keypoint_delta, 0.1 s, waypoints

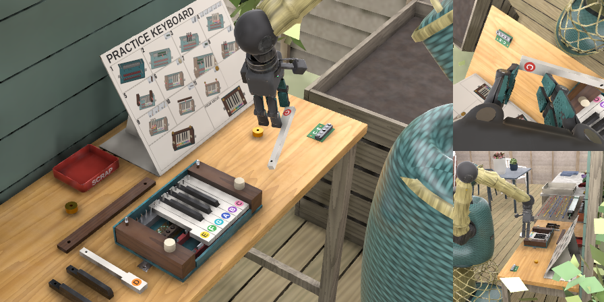R 103 888 1307, 19 95 25, -32 30 -90, 47. Camera 1049, 0 61 79, 100 0 0

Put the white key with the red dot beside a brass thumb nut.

R511513519514502482487498519
